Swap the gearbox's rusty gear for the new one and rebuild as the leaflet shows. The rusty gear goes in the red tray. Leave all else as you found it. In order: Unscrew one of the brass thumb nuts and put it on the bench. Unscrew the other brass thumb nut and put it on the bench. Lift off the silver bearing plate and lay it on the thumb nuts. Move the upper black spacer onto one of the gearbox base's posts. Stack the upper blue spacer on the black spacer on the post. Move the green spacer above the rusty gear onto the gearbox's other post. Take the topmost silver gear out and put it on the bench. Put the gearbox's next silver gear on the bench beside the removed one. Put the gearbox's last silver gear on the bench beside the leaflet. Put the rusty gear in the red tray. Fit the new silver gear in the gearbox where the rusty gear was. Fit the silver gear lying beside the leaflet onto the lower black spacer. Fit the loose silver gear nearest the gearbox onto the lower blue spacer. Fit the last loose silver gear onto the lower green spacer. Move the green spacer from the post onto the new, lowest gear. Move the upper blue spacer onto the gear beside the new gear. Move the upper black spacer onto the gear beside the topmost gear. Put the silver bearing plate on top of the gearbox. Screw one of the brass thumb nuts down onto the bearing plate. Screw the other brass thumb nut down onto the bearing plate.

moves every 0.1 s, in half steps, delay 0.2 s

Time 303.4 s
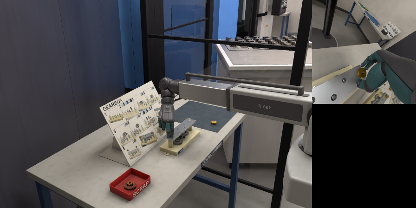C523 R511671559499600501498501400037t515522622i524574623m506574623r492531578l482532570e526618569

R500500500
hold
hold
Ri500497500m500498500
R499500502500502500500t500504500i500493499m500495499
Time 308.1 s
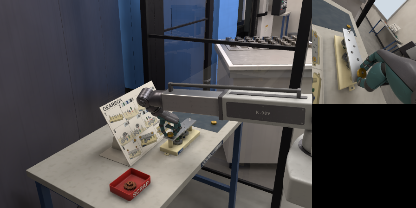C523 R511671559500600500597500523029t514525622i524569623m506569622r493528565l483531557e505618537

R500500500502388501500i500503500r500501501l500500501
R502498501502384501500r499500503l500500506
R502498501502382501500t501500500m500501500r499502507l499500505
R502500501501382503500r499501506l499501509
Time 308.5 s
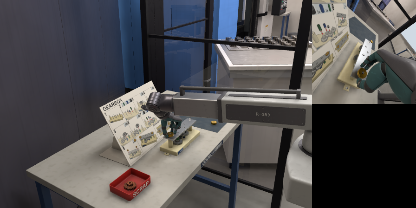C523 R511671559500600499559500580036t514522622i524572623m506572622r493528566l483531557e516618524

R500500500501382503500r500501504l500500505
R500498500501382503500r500501503l500501503
R501498503501388503500r500501503l500501502
R502498504501394503500r500501503l500501502
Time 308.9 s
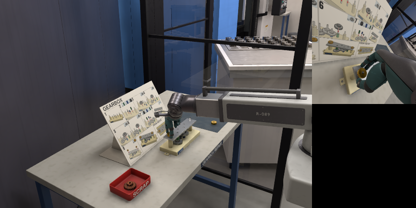C523 R511671558501600499478501597036t515522622i524573623m506573622r492529573l482531565e538617519

R501500503500396504500r500501503l500501502
R501500503500396504500l500500504
R500498504498394503500r499501502l500500504
R498498503498390503500
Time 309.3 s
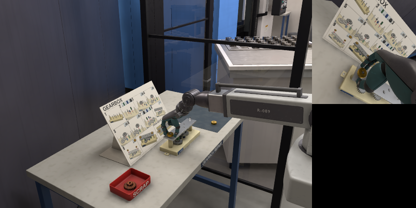C523 R511671558502600500415501553036t515522622i524573623m506573622r492530577l482532567e553617528

R498498503498384503500
R498498503497382501500
R498498503497384501500
R498500503497384501500
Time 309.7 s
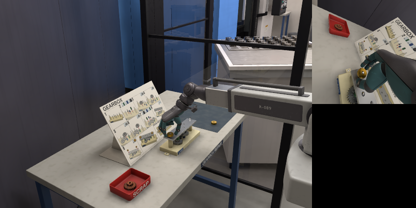C523 R511671558500600502403501475036t515522622i524573623m506573622r491531579l482532571e554617547

R499500502497382501500
R499498502497382498500
R499498502498390496500
R498498503498414496500
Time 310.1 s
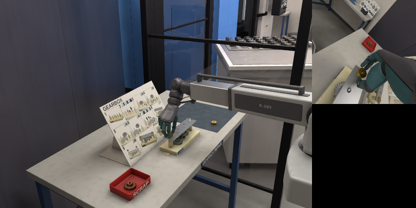C523 R511671559499600501455501411036t515522622i524573623m506573622r491531579l482532571e540618565

R497498501498442499500
R499500502498470499500
hold
hold
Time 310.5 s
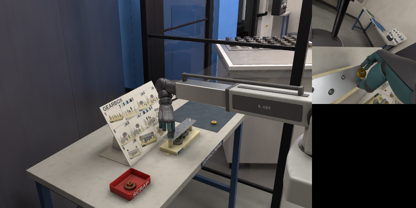C523 R511671559499600500509500400036t515522622i524573623m506573622r491531579l482532571e523618569

Rm500501500
Rt500503500i500496500m500497500
R500500500500502500500t500505500i500495500
R500500500500504500500i500495500m500496500
R502500501500504500500t500504500i500495500m500496500
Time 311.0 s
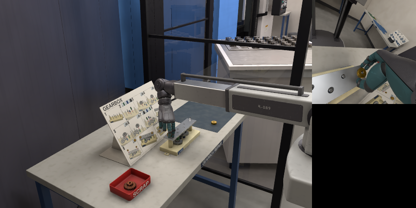C523 R511671559500600500510500401034t515523622i524571623m506572622r491531579l482532571e522618569

R501500503500504500500t500499500i500495500
R499500502500508500500i499500500m500496501
R499500502500528500500t501504499i499497499m500499500r500500499
R499500502500552500500t501511497i499493498m500496498r500499496l501500498
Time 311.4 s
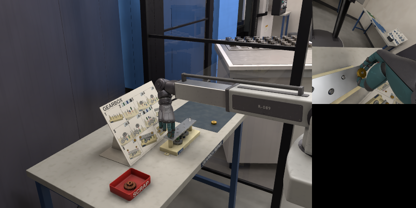C523 R511671559500600500507500400028t515525622i524567623m506569623r491531579l482532571e523618569

R501500503500580500500t502518495i499489498m500493497l502499496
R502500501500604500500t502518495i498489498m500492497r501499496
R500500500500614500500r501499496l502500496
R500500500501616503500r500499496l502500496
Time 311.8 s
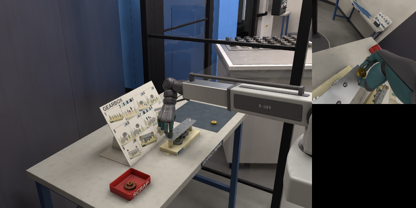C523 R511671559501600500462500407025t514527621i525567623m506567622r491531576l482531568e532618568

R500500500501616503500t504517495r500499496l501499496
R500500500502616501500r500499496l501499496
R499500502502616501500
R500500500502616501500r500499496l501500497
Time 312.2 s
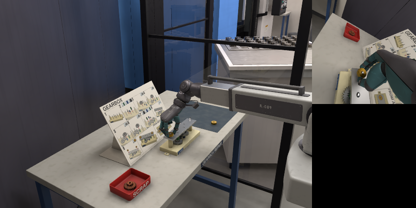C523 R511671559501600499406500467025t514527622i524567623m507567622r492529572l484530563e550618556

R500502500503610499500r500499496
R500502500503604499500
R500502500503602499500i498489498r500500496l500501499
R499502502503604499500
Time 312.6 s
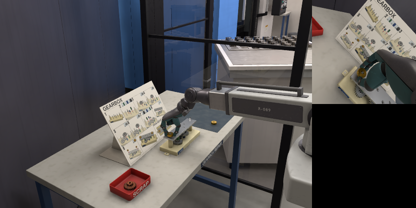C523 R511671559501600499412501547025t514527622i524567623m507567622r492528568l484530559e555617535

R497502501503608499500
R497502501502612497500
R499502502502614497500r500500497l500500499
R499502502502616497500
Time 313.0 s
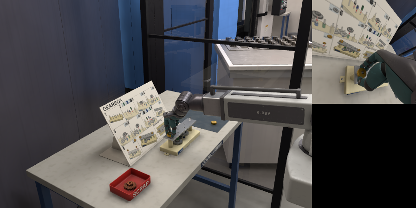C523 R511671558499600499470501595025t514528622i524567623m506567622r492528566l483531557e546617521

R499502502500616496500
R498500503499616497500
R498500503499616497500
R499502502498618496500
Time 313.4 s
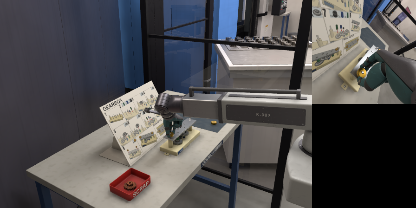C523 R511671559499600500551501586025t514527622i524567623m507567622r492528564l483531556e525618520

R499500502498602496500
R499500502498574496500t504517494i499489497m499494498
R499500502498546496500
hold
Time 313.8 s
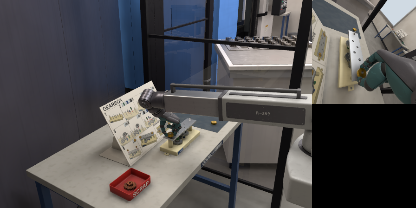C523 R511671559499600501597501526025t514527622i524567623m506567622r492528564l483531556e508618533

R501500503
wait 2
Rt502509498i499494499m500497499
R501500503500498500500t500501500i500501500m500501500r500501500
R501500503500496500500t500499500r500500499
R501500503500492500500i500501500m500501500r500499500
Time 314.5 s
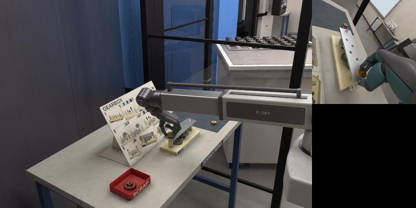C523 R511671559500600500599500512025t514527622i524567623m506567622r492528564l483531556e505618539

R500500500500472500500t500499500i500501500m500501500r500499500
R500500500499448502500m500501500
R502500501499420502500t500496500i500504500m500505500
R502500501500398500500m500504500
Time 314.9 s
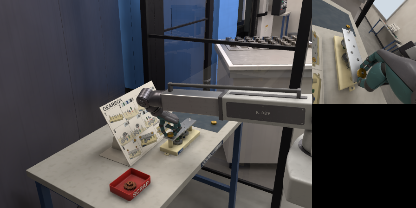C523 R511671559500600500598500522029t514525622i525569623m506569623r493528565l483531556e505618536

R500500500502384501500t500498500m500502500r500501500
R499500502502382501500t501499500i500502500r499501505l499500505
R500500500502382501500i499501500m501500500r499501506
R502500501501384503500r499502510l500501510
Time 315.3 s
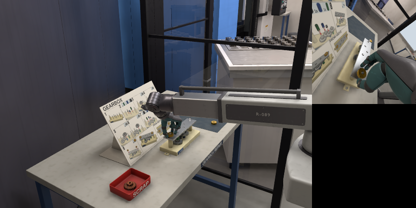C523 R511671559500600499561501579036t514522622i525572623m506573623r493528565l483531556e518618523

R502498501501384503500l500500505
R500498500501384503500m500501500r500501503l500501505
R500500500500390504500r500501503
R501500503500396504500l500501505
